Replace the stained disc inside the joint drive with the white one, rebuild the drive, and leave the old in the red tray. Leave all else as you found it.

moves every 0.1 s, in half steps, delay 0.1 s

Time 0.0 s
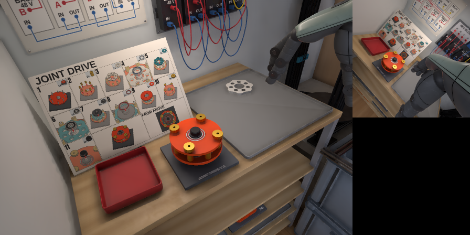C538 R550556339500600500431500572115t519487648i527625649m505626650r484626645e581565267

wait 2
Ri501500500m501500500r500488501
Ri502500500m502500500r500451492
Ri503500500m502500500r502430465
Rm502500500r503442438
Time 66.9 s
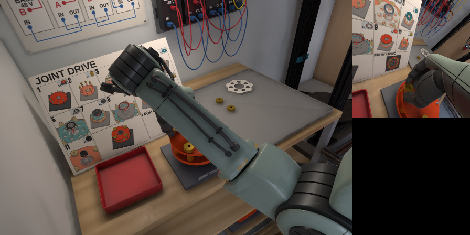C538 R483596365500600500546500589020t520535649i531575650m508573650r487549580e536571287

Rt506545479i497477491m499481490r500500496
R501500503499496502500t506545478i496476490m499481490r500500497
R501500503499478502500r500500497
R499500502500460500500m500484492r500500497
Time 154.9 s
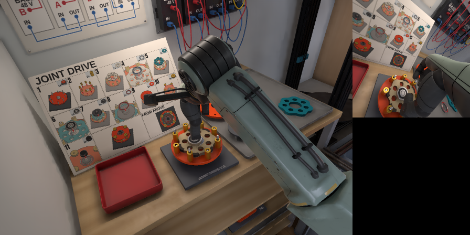C538 R495592360500600503493497600029t522523629i522590631m508552590r487548580e555576274

R500538500
R500542500
R500542500
R500536500
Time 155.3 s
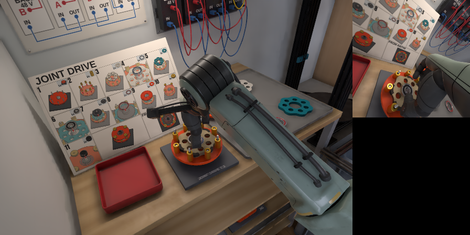C538 R495601360500600503493497600029t522523629i522590631m508552590r487548580e557576272

R500528500
R500520500
R500512500
hold
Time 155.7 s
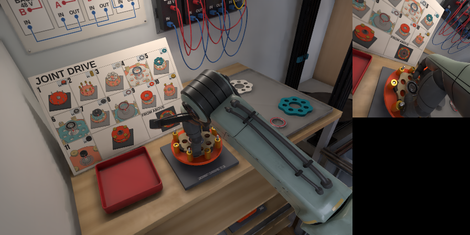C538 R495606360500600503493497600029t522523629i522590631m508552590r487548580e559577270

hold
R500500500i500499500
Rt500504500i500496500
hold
Rt501504500i501495500
Rt501504500i501495500
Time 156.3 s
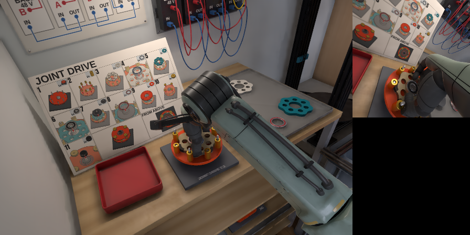C538 R495606360500600503493497600024t522526629i522586631m508552590r487548580e559577270

Ri501495500
Rt500503500i500495500
Rt500499499i500499499m500500499r500500499
Rt500501499i500497498m500500497r500500497
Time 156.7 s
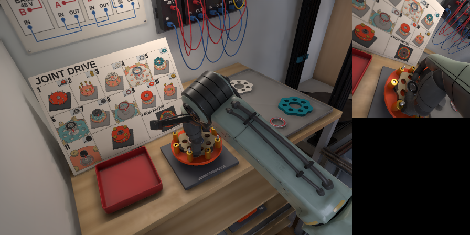C538 R495606360500600503493497600020t522529629i523582631m508552590r487548580e559577270

Rt501504499i501495498m500499496r500500496
Rt501504499i501496499m500500496r500500496
Rt501505498i501494498m500500496r500500496
Rm500500496r500500497
